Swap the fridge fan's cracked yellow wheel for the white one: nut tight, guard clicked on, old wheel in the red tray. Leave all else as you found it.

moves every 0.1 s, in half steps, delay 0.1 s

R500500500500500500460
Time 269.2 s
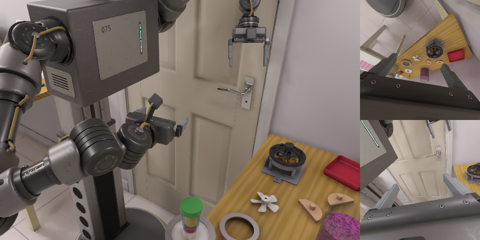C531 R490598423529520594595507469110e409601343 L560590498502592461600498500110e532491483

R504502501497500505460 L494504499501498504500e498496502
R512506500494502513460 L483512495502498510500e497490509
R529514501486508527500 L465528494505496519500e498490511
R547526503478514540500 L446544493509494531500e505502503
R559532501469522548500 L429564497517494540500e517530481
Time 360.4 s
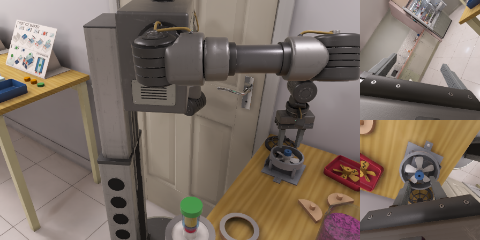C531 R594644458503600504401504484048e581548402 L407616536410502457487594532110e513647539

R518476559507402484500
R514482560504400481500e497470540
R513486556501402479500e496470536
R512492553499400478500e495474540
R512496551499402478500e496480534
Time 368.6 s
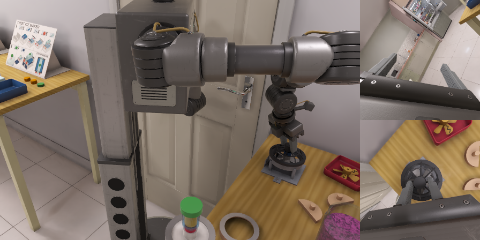C531 R593645453534593516542500409048e580547392 L407616536410502457487594532110e513647540

hold
hold
hold
hold
R500490502
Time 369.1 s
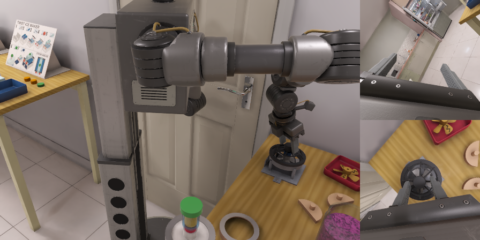C531 R593645453534593515542500409048e580546392 L407616536410502457487594532110e513647540

R500478500500500500532
R496458499
R491442496
R486422493e487426497
R482410492
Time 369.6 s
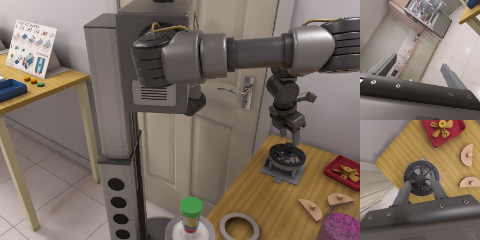C531 R592633452534593515542500409048e579537391 L407616536410502457487594532110e513647540

R480410492
R482422492
R488442493
R495464495
R498484499
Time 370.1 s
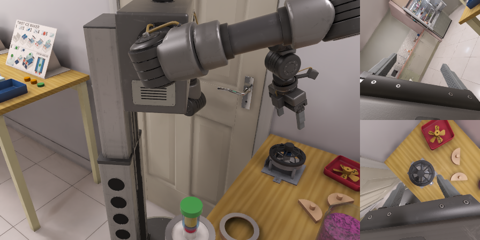C531 R588616451534593515542500409080e574522388 L407616536410502457487594532110e513647540

hold
hold
hold
hold
hold
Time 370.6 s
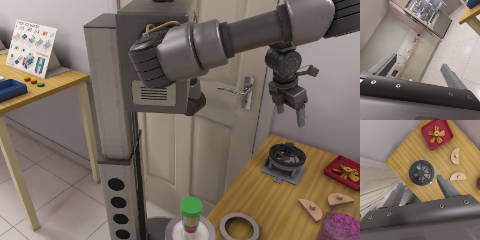C531 R588616451534593515542500409080e574521388 L407616536410502457487594532110e513647540

hold
hold
hold
hold
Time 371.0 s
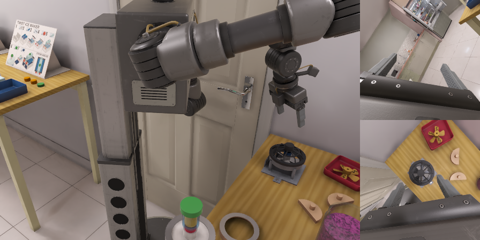C531 R588616451534593515542500409080e574521388 L407616536410502457487594532110e513647540

hold
hold
hold
hold
hold
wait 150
done
